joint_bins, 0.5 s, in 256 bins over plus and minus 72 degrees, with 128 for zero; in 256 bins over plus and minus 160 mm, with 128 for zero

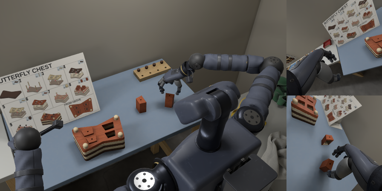R joints 105 69 -106 116 90 -49 6, 501 -238 103, 0 0 -100, 75 66 0, 56, tips 15 11 124, 23 82 126, 6 82 126, -10 40 66, -22 39 60. L joints 87 95 -56 116 87 -85 27, 420 448 252, 0 0 -100, -100 -9 0, 50, tips 15 -14 124, 23 -79 126, 6 -80 125, -10 -41 66, -21 -39 59. Torso joints 668. Base. Camera -297 500 1147, 57 -42 -71, -58 -81 1

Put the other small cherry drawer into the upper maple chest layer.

126 128 127 127 127 130 127 148 128 128 128 128 128 128 128 128 128 128 128 128 128 128 128 128 128 128 128 128 127 129 133 128 128 128 128 128 128 128 128 128 128 128 128 128 128 128 128 128 128 128
